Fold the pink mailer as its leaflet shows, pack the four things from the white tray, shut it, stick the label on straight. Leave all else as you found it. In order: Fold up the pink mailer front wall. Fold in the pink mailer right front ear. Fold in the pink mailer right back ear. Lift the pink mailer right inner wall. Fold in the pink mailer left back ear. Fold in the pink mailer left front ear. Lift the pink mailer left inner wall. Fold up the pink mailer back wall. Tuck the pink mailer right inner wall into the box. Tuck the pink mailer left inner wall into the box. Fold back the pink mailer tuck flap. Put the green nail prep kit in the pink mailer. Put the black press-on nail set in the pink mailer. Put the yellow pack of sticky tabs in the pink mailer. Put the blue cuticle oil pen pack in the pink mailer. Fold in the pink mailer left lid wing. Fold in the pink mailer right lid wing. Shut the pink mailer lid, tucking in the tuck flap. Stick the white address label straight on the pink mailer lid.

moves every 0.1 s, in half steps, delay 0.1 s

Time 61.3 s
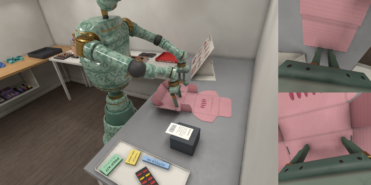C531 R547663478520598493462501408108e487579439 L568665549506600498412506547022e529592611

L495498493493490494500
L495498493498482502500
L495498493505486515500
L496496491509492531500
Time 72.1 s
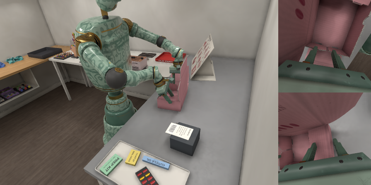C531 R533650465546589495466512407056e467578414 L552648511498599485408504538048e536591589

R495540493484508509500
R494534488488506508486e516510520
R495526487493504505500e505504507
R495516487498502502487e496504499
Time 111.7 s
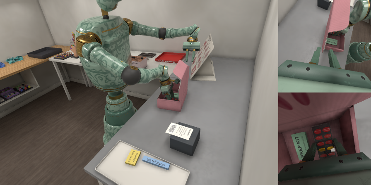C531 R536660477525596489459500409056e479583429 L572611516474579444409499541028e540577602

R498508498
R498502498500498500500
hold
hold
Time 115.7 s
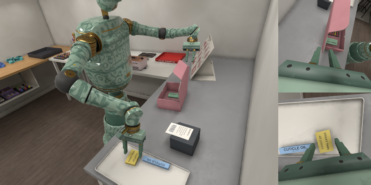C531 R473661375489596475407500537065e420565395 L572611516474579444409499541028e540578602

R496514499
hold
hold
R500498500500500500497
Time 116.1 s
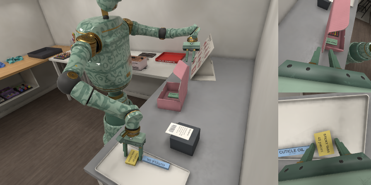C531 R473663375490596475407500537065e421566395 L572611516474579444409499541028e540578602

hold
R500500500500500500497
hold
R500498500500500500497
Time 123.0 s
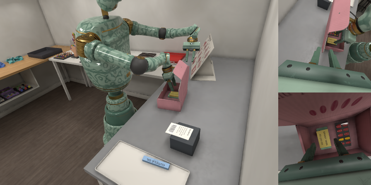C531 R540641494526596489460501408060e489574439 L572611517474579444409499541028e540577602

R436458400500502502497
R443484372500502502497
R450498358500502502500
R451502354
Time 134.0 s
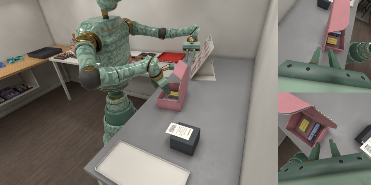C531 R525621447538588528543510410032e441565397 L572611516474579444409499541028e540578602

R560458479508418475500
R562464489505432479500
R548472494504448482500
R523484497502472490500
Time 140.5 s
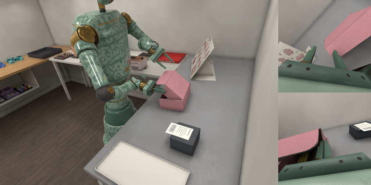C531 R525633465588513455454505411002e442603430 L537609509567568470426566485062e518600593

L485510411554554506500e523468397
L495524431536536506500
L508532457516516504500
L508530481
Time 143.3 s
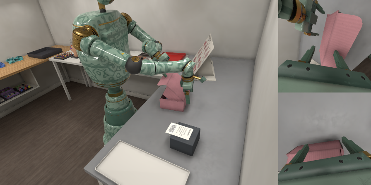C531 R561646463513599509460513409110e484575443 L536617491555580476427560532062e523595571

R480514518502500509500
R486504507 L498512500
L498524500
L502532500
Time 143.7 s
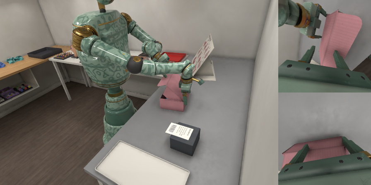C531 R558649466508599510460513409110e485577448 L535619491555580476427560532062e523595571

L506532499
L509534498
L513536497500500498494
L511538496500500500500
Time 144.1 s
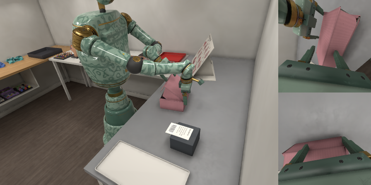C531 R558649466508599510459512410110e485577448 L536627490555580476427560532058e522596573

L511540498502500502491
L504544501
L497544503502498502493
L490542506501498504500e495504503
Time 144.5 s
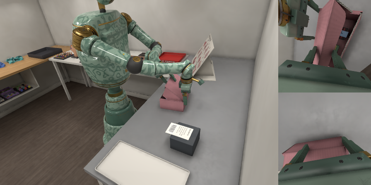C531 R558649466508599510459513410110e485577448 L537634490553581476426558533045e522596574

L488542508503500505503
L484528509506500512500
L481510510508500520512
L477504509512500529500
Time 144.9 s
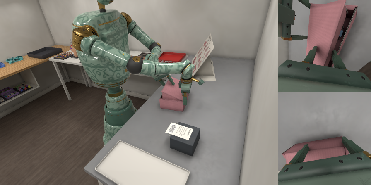C531 R558649466508599510459513410110e484577448 L534641492548585479422552535060e520598574

L477504509513500534506
L480514508510500527500
L487522505507500516500
L489534504504500509500
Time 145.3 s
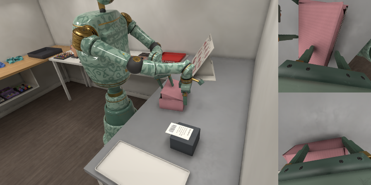C531 R558649466508599510460512409110e485577448 L530643493530594486414533538068e521597573

L493540503503500505500
L495530503503500503500
hold
hold
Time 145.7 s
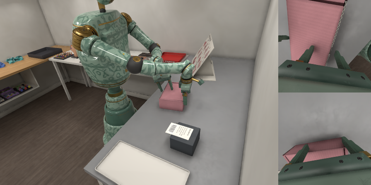C531 R558649466508599510460512409110e485577448 L529649494527595488413530539069e519599572

hold
L498486502
R500496500498500500497 L497470505500498502495
R504482499495500497500 L499452522497484505500
R507464495491496494500 L503442542494468509493
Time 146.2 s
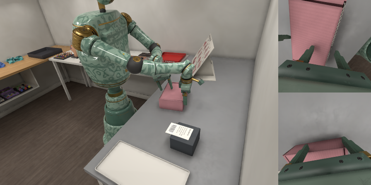C531 R558649466508599510460512409110e485577448 L529646494527596488412529538065e520598573

R497436479482486488477 L514436546493450513500
R481416459471474483460 L526438541492434517495
R458420439461464483481e458464402 L536450520492424517500
R440436429454456484487 L544468504492418517496
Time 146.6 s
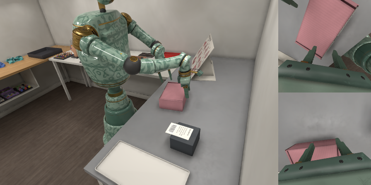C531 R557636462517599497470502405067e481573437 L532633503521597491402521503053e523595579

R426458420450452487500 L548478494490416516500
R417474414443448487490 L547484492491418514497
R413482413441448487500 L543494491493418513500
R413486413441448489492 L540500488495418513500
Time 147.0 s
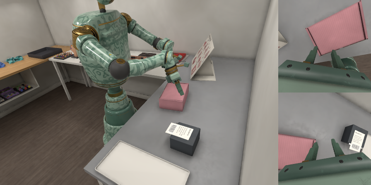C531 R542626445535589470503467406044e467568416 L542628503513599495417508444046e528590576

R415498411439450488500 L534502487498430510500
R420514410439452488495 L526502492499448506500e498494481
R426536412441454489500 L513502495497472503500
R431554417443456489497e413500476 L502502500498492502497
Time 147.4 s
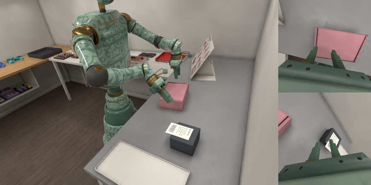C531 R524626425558565452528428436031e444567403 L550629501506600498456501410046e529586571

R444554430451464491500 L500500502500500498497
R460540448464474494500 L500498500500500498500
R478522472480484498500 L500498500
hold
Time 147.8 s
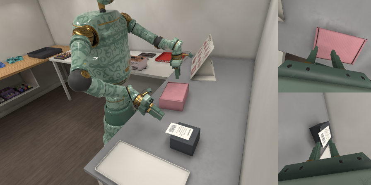C531 R512637409576542450535409477028e428567399 L550629500506600498460500408043e529587571

hold
hold
R500500500
hold
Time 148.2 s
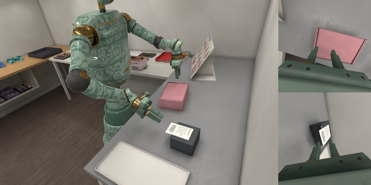C531 R511638408577541451535409478028e428567399 L550629500506600497460500408043e529587571

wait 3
R508516490494500488500
R519534480488500479500
R528532478488500481500
R532522476490500488500
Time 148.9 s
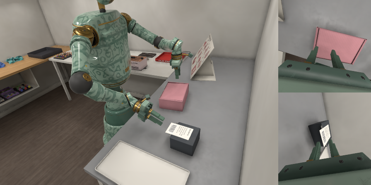C531 R514641406579533449528406482028e430572401 L550629500506600497460500408043e529587571

R532512478
R529504482e523498505
R517500489500500500500
R505498497
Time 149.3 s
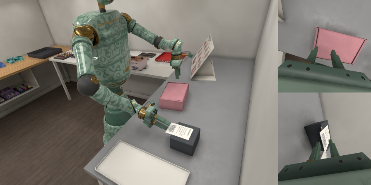C531 R520645401581526448522404486028e436576404 L550629500506600497460500408043e529587571

hold
R500498500500500500472
hold
hold
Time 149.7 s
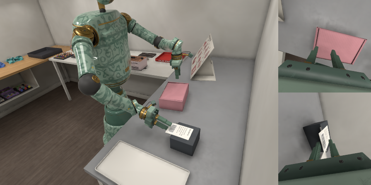C531 R521645401581526448522404486005e436575404 L550629500506600497460500408043e529587571

hold
hold
R500492500
R502482498
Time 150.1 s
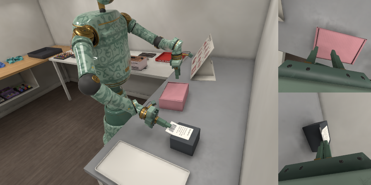C531 R521644401581526448522403486000e436575404 L550629500506600497460500408043e529587571

R502470498
R505464497
R507456497
R507446495
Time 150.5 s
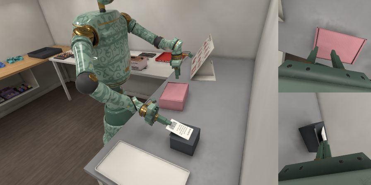C531 R522639400581526448522404486000e435572402 L550629500506600497460500408043e529587571

R505438495e487464485
R507438495e489462485
R505462497
hold
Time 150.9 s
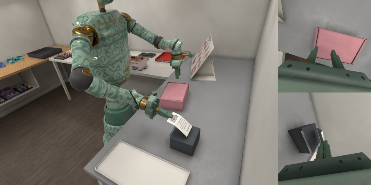C531 R523626399581526448522404486000e432565399 L550629500506600497460500408043e529587571

R500498500
hold
R501498506
R503498533500498500500
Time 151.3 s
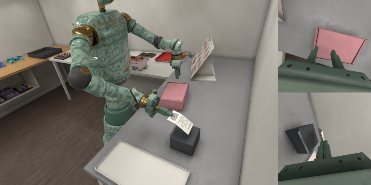C531 R524625399581526448522404486000e431564399 L550629500506600497460500408043e529587571

R506496565
R507494596500496500500e531528515
R510494619500494500500e544536524
R512496628500494498500e550548534
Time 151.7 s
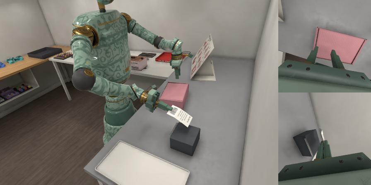C531 R525624415582527450523404487000e438570402 L550629500506600497460500408043e529587571

R512498630500494498500e552554542
R510500629498492500500e553558549
R512498630498492500500e550560558
R512500628500494500500e548562568
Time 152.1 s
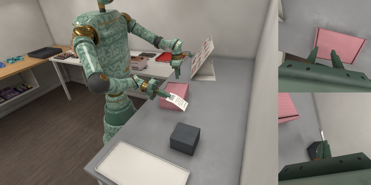C531 R527624444585526454523403488000e449583413 L550629500506600497460500408043e529587571

R510500627500494500500e546560576
R510504629500494498500e545558584
R511506625500494498500e539552589
R509506605500494500500e530540578
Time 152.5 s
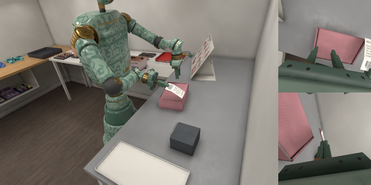C531 R530624468587526457523403489000e457593426 L550629500506600498460500408043e529587571

R505506579500494500500e519526560
R502504544e511512531
hold
hold
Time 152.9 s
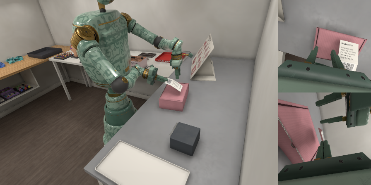C531 R531625486588526460524403490000e461599440 L550629501506600497460500408043e529587571

hold
R500524498500498500500 L509500488
R501546496 L516500473
R499546496 L514504458
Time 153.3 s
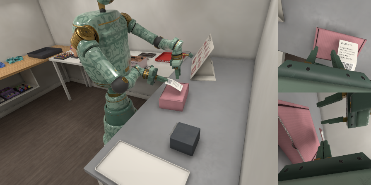C531 R531628486588526461524403490000e461599440 L551629500506600497460500408043e529587570

R496538499 L503508449
R496532501 L495514441
R495530503e503502507 L489520438
R493526503 L484528443
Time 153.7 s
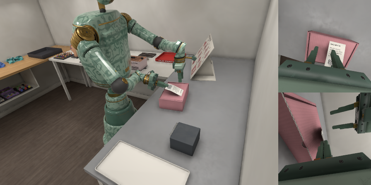C531 R531638485588526461524403490000e461601442 L552632487506600498460500408043e525584555

R495520503 L482534453
R495516503 L483538467
R496512501 L488542479
L494540490
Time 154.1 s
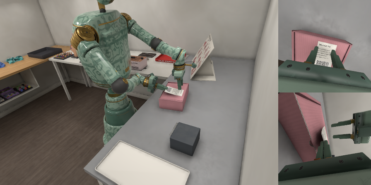C531 R530642486588526461524403490000e460602443 L549638478506600498460500408043e522584548

R500500500500498500500 L497534497
L498526500
L500518502500500500500
L500510502
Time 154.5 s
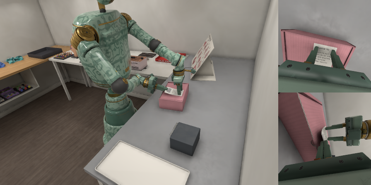C531 R530643486589526462524403490000e460602443 L549646477506600497460500408043e519585546

R498500502
hold
hold
R498498502500500500512
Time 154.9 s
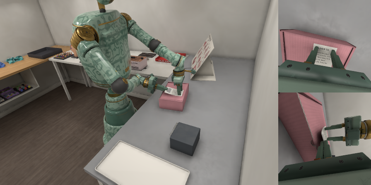C531 R530643486589526462524403490000e460602443 L549646477506600497460500408043e519585545

R496494501500500500514 L500506502
R487492505
R475490513
R454484522
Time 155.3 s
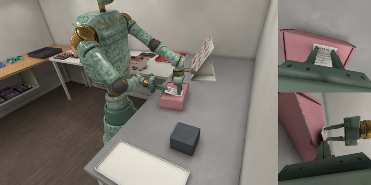C531 R529642486589526462524403490000e459602443 L548646477505600497460500409043e519585545

R442478522502500500526 L503504503
R446482492512500503500e468502470 L505494505498500498503
R520506492498500500500e512494501 L497498497500500500500
Re526494520
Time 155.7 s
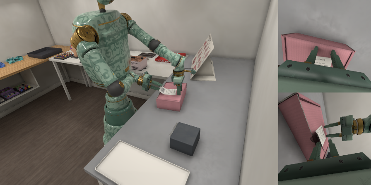C531 R520638487588528462525404486027e454604440 L548646477506600497460500408044e519585545

L500500500500500500497
hold
R496498499
hold
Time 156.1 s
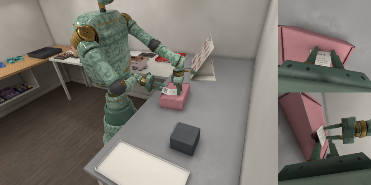C531 R525640487589526461523403490027e457604443 L548646477505600498460500408042e519585545

hold
hold
L500498500
hold
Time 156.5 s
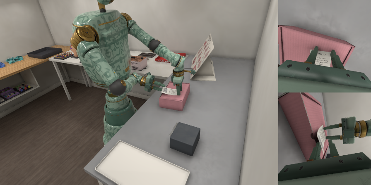C531 R525640487589526461524403490027e457604443 L548646477505600498460500408042e519585545

hold
hold
R500500500500500500474 L500484508500500500503
L503472523498502500500
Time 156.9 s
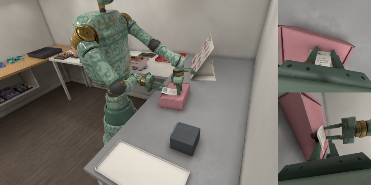C531 R525640487589526461524403490027e457604443 L548646477505600498460500408043e519585546

R502498500 L514480565498504500500
R504498499 L520496601500506500500
L521508599500504500500
L516514575500504498500
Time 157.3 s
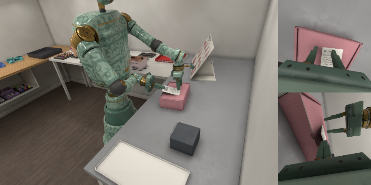C531 R526640487589526462524403490000e457603442 L550642489506600497457500410045e523589560

R498500500 L507520543
L502522517
R502492500 L501514504
R506486499
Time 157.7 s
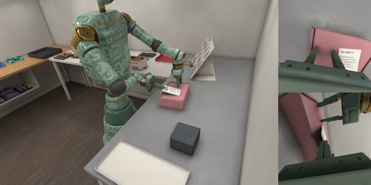C531 R526640487589526461524403490000e457603442 L552646500507600497456500410045e524593570

R509484496
R509484496
R509484496
R511486496
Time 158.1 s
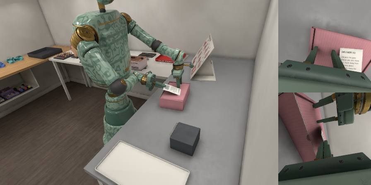C531 R528637487589526462524403490000e458602441 L553646500506600497456500410045e524593570

R513486497
R511486496
R507492497
hold
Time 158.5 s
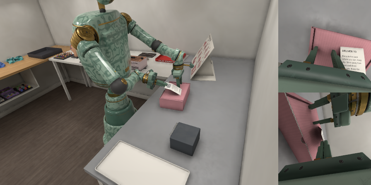C531 R530634486589526462524403490000e460601441 L553646500506600497456500410045e524593570

hold
hold
R503488503500508500500 L500482500
R507476506498516502500 L502460500
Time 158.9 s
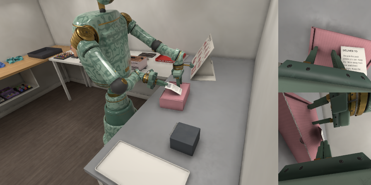C531 R531633486589526462524403490000e460601440 L553646500506600497456500410045e524593570

R507470506498518502500 L502442500
R505472505498518502500 L500436500
R503484503 L500440498
L500452500
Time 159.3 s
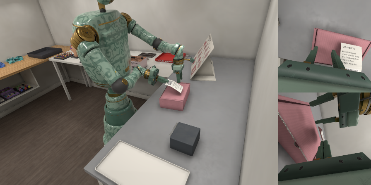C531 R532628487583526450524404488000e460604447 L553635500507600497456500410045e527589570

R500498500 L498472500
L498490500
hold
hold
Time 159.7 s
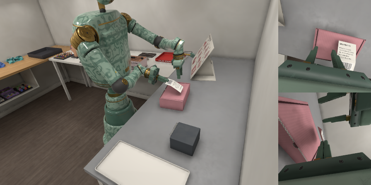C531 R532627487582526449524404488000e460604448 L553629500507600497456500410045e529586570

R504514501498500500500e508496502 L505502489500500502500
R506532499e511496505 L512502476
R504538499 L509504461
R500536500 L501508449
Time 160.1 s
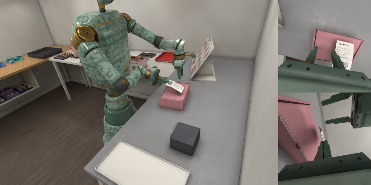C531 R533631487582525449523403489000e461604449 L554629498506600497456500410045e529585567

R495532503 L493514441
R493530503 L487520440
R493526503500498500500 L482528445
R495520503 L480536454
